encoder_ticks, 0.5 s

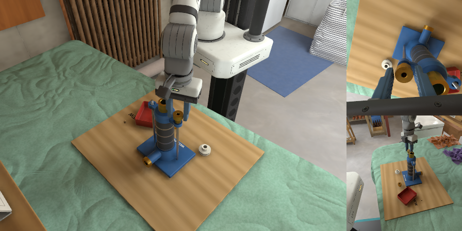R joints -38 33 99 0 48 5, 493 343 1033, 0 0 -100, 55 -83 0, 35. Torso joints 591. Camera 814 734 1538, -43 -56 -71, -79 61 0
1612,2425,3170,2050,2596,2103,35,591

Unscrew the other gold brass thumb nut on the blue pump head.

1612,2427,3168,2052,2599,2773,35,591
